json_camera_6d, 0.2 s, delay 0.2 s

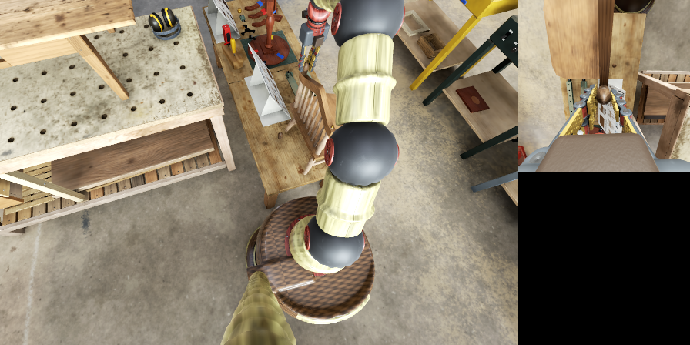R 198 -449 942, 0 36 93, -93 34 -13, 28. Base. Camera 1236, 0 -36 -93
{"arm": {"position": [0.198, -0.449, 0.942], "rotation": [0.369, 0.868, -0.332, -0.929, 0.344, -0.133], "gripper": 0.028}, "base": [0.000, 0.000, 0.000]}

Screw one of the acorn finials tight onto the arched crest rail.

{"arm": {"position": [0.198, -0.449, 0.942], "rotation": [0.295, 0.892, -0.342, -0.956, 0.275, -0.107], "gripper": 0.000}, "base": [0.000, 0.000, 0.000]}
